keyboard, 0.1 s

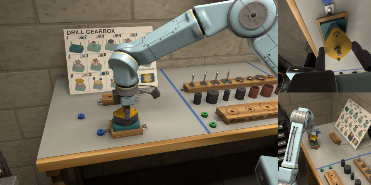R -34 419 574, 1 100 0, -21 0 98, 58. Base. Camera 506, 1 50 87, 100 -1 0

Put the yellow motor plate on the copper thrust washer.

> f1 z10
